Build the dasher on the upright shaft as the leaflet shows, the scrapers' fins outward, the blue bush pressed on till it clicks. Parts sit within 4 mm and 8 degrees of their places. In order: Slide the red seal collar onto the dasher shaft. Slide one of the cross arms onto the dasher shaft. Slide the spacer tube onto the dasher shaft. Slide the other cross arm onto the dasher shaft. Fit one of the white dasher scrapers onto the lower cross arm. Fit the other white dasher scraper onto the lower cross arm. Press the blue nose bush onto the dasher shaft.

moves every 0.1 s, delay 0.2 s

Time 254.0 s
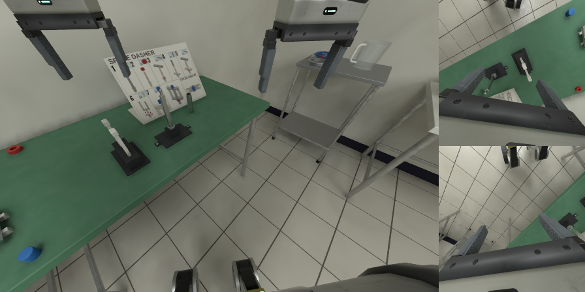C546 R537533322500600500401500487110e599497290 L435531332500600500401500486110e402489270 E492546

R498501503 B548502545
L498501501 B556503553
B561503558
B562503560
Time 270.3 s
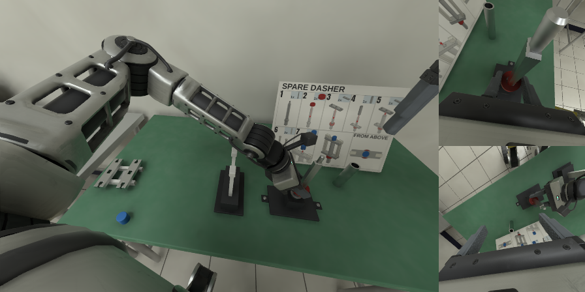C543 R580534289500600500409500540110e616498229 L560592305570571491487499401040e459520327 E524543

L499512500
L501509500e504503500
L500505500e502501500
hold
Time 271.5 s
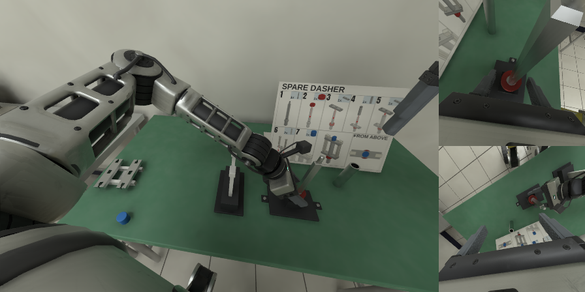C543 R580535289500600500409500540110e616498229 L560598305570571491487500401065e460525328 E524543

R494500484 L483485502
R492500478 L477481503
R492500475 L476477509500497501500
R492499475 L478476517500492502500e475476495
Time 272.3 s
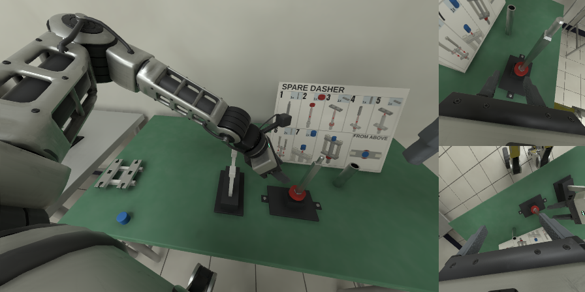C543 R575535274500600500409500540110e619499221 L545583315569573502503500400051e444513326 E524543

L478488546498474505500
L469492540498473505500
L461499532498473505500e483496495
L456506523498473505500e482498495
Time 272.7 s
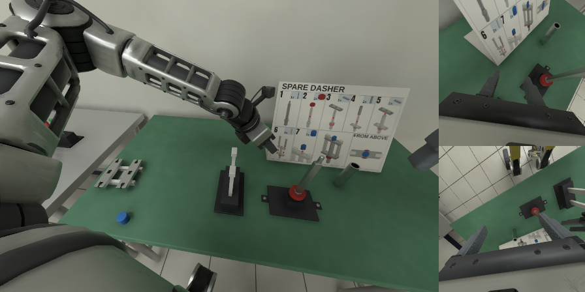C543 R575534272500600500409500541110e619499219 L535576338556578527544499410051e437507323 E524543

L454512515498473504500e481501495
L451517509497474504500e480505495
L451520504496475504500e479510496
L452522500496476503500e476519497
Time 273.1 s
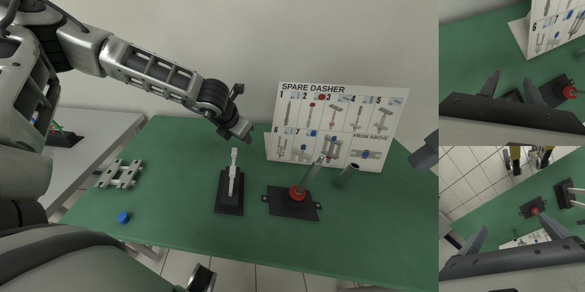C543 R575535272500600500409500541110e619499219 L518579345539582541573500432051e430507321 E524543

L456521497497480502500e476519495
L463519496498485502500e480517495
L471515496498489502500e481518495
L479511498499493501500e485516495
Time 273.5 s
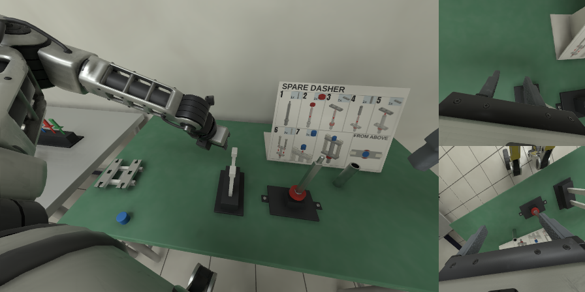C543 R575534272500600500409500540110e619499219 L497588345522586547591500459051e420514319 E524543

L487508498499497500500
L496503499500499500500
hold
hold
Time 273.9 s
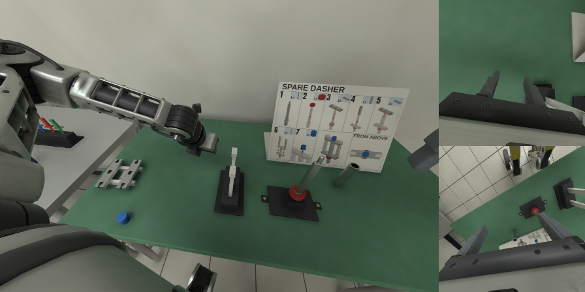C543 R575535272500600500409500540110e619499219 L489593344517587547595500467051e413520317 E524543

hold
B499500502
B499500510
B500500522
L499500501 B501500533
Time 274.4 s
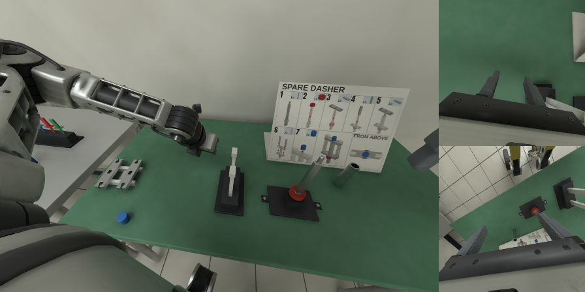C543 R575535272500600500409500540110e619499220 L490593344516586548595500468051e412520316 E524543

R499500501 L498500501 B500500543
B500500553
B500500561
B500500567
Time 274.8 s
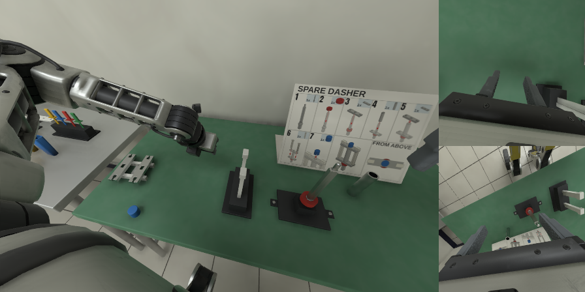C543 R574535272500600500409500540110e619499222 L489593344516586548595500468051e410520315 E524543

R500500501 L500500500 B500500572
B500500576
B500500578
B500500577
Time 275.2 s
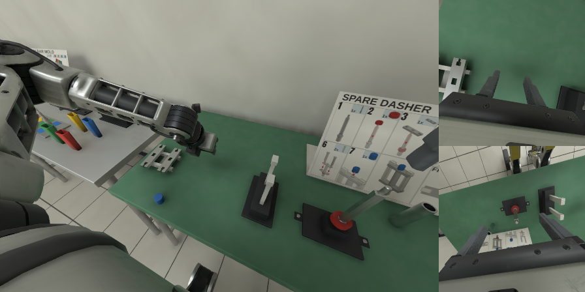C543 R574535273500600500409500540110e619499220 L489593344516586548595500468051e412520317 E524543

B500500575
B500500572
B500500567
B500500561
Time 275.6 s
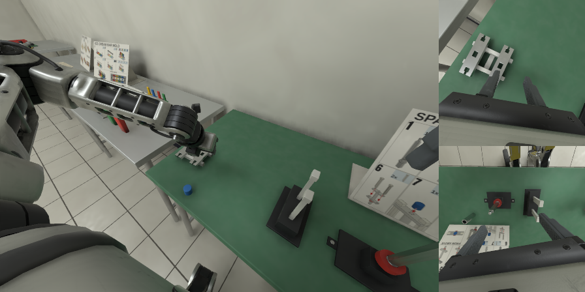C543 R574535273500600500409500540110e619499220 L489593344516586548595500467051e412520317 E524543

B500500553
B500500543
B500500532
R501500499 L501500500 B500500521
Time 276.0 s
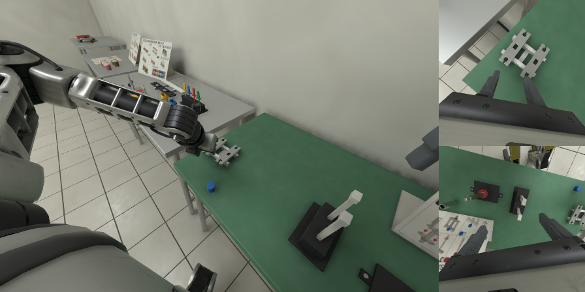C543 R574535273500600500409500540110e619499221 L489593344516586548595500467051e411520315 E524543

B500500511
L501500500 B494500503
B480500500
B464500500
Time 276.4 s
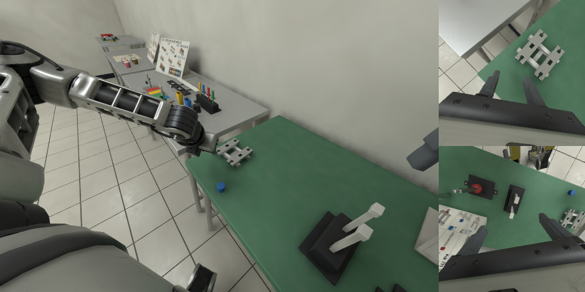C543 R575535272500600500409500540110e619499219 L489593344516586548595500467051e413520317 E524543

L499498497500500500500 B454500500
R499500498 B451500500
B457500500
B471500501
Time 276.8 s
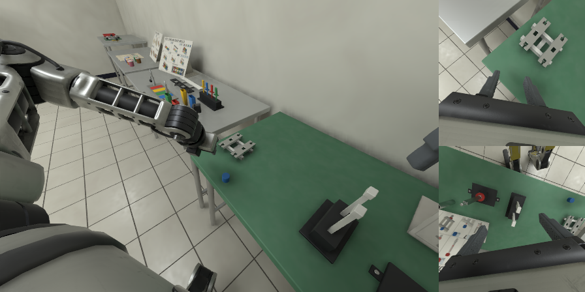C543 R575535273500600500409500540110e619499220 L489593344516587547595500468051e413520317 E524543

B488500500
B500500493
B503500480
L501500500 B501500466
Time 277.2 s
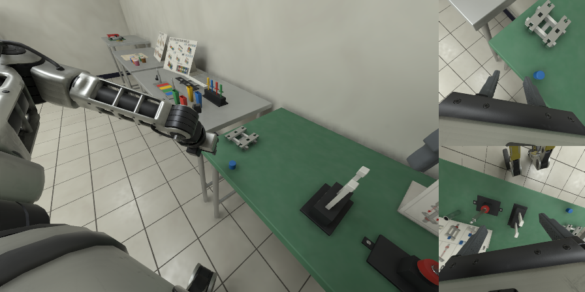C543 R575535272500600500409500540110e620499220 L490592344516586548595500467051e413520318 E524543

R500499498 B500500454
L501500500 B500500443
R501500500 B500500435
L501500500 B499500430
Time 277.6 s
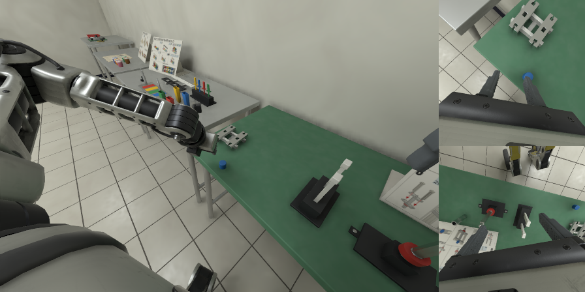C543 R575535272500600500409500540110e619499216 L490593344516587547595500467051e416520319 E524543

B499500428
R500500499 B500500428
B500500431
B500500437
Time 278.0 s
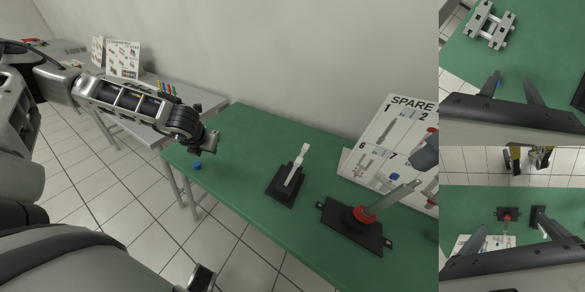C543 R575535272500600500409500541110e619499219 L490593344516587547595500467051e414520317 E524543

B500500447
B500500458
R499500501 B500500470
L499500500 B500500484
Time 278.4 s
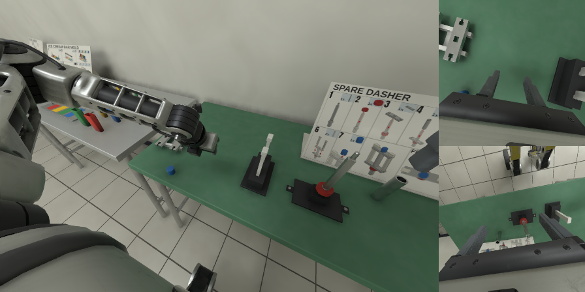C543 R575535272500600500409500540110e619500217 L490593344516587547595500468051e415520318 E524543

R499500501 L498500500
hold
hold
hold
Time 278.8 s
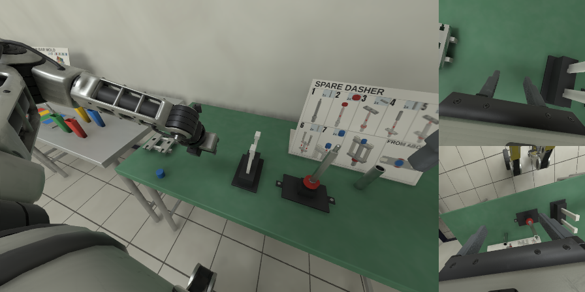C543 R574535272500600500409500540110e619499219 L490593344516587547595500468051e413520317 E524543

L492500504
L483500508
L474501513
L467501517500499500500e470514478
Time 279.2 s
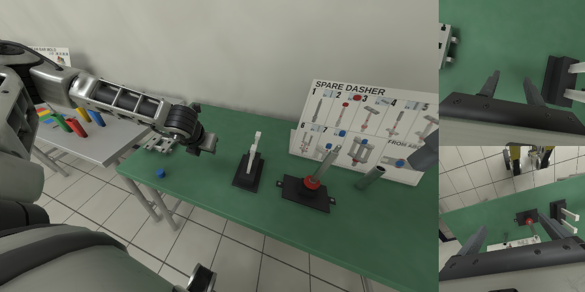C543 R574535272500600500409500540110e619499219 L488593344516587547595500467051e411521316 E524543

L459501520e467516472
L454501522500499500500e468512469
L453501524
L452501524500499500500
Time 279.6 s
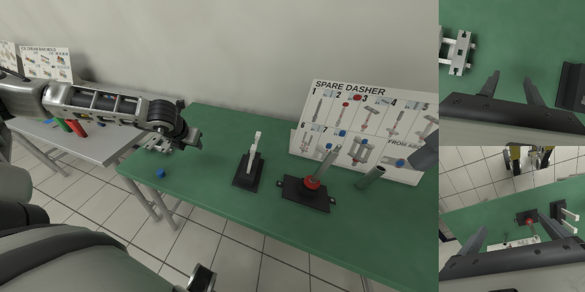C543 R574535272500600500409500540110e619499219 L472593353516587547595500468051e395526303 E524543

L452501524
L452501524501499500500
L453501523
L454501522500499501500
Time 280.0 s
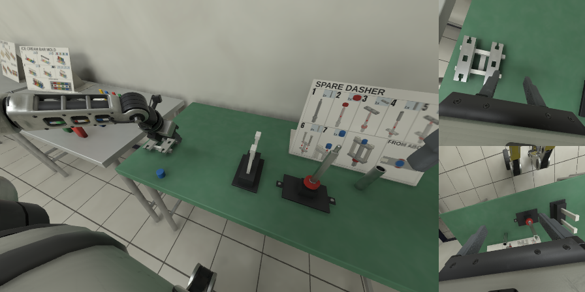C543 R574535272500600500409500540110e619499219 L453594362516587547595499469051e388530294 E524543

L459501521
L466501518500499500500
L475500512
L483500508
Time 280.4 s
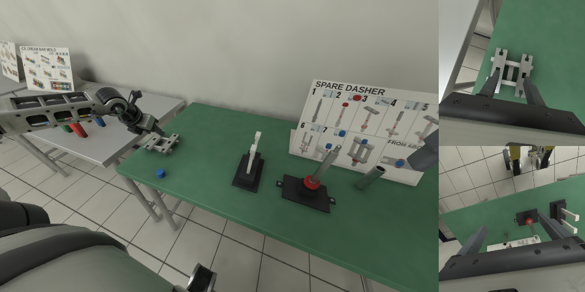C543 R574535272500600500409500540110e619499219 L434594372515587548596500471051e385532288 E524543

L491500504
hold
hold
hold
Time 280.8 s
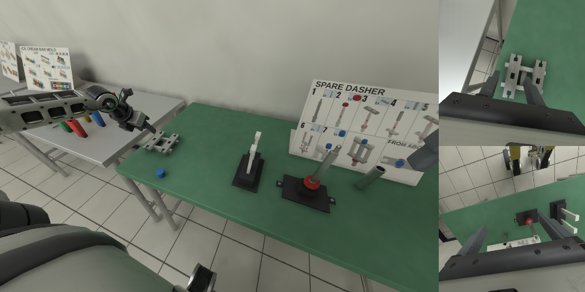C543 R574535272500600500409500540110e619499219 L426594376515587548596500471051e384533287 E524543

hold
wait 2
L502505500
L504511500
L505517501
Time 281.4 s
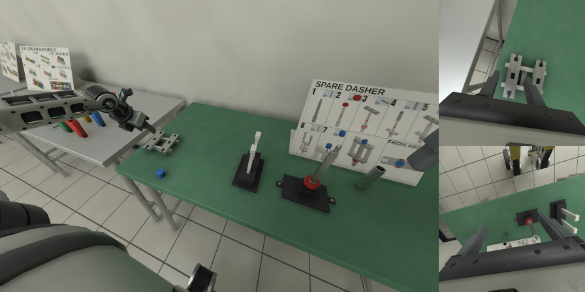C543 R574535272500600500409500540110e619499219 L426595376515587548596500471051e384533287 E524543

L504520501
L502521500
L500520499
L500516500
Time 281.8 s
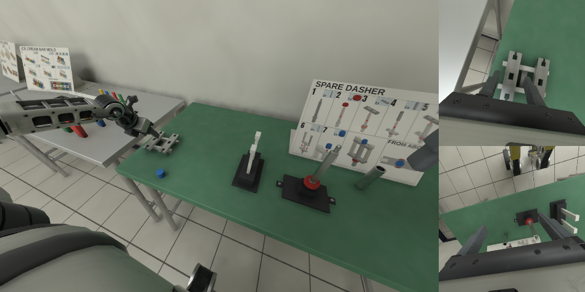C543 R574535272500600500409500540110e619499219 L427602376514587548596500471051e385532289 E524543

L500511500
L500506500
hold
hold
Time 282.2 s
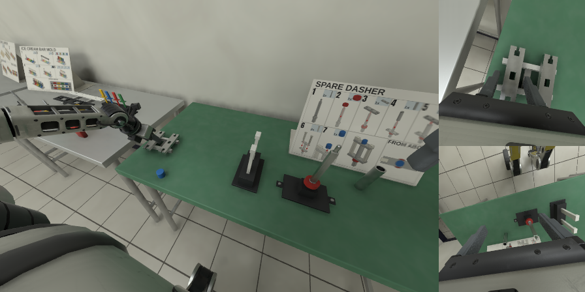C543 R574535272500600500409500540110e619499219 L427609376515587548596500471051e387533292 E524543

hold
L500499500500501501460
L500500500500501501460
L500500500500500500460
hold
